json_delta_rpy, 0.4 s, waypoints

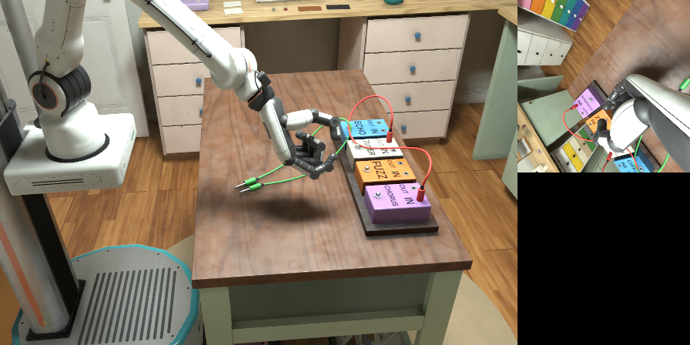R 710 -266 1017, 97 -2 -22, -21 -42 -88, 11, tips 25 43 154, 25 90 157, 9 62 105, -14 57 94, -31 56 85. Camera 492 -1195 1605, 3 82 -57, 100 -6 -3

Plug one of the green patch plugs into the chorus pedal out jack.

{"arm": {"position": {"x": -13.9, "y": 4.8, "z": -2.1}, "rotation": {"roll": -20.2, "pitch": -1.6, "yaw": 14.8}, "grip": 0.09, "thumb": {"thumb_x": -0.2, "thumb_y": -0.8, "thumb_z": 0.3}, "index": {"index_x": 0.0, "index_y": 0.1, "index_z": 0.4}, "middle": {"middle_x": -0.1, "middle_y": 0.3, "middle_z": 0.4}, "ring": {"ring_x": -0.1, "ring_y": -0.1, "ring_z": -0.7}, "little": {"little_x": 0.5, "little_y": 0.1, "little_z": -0.2}}}
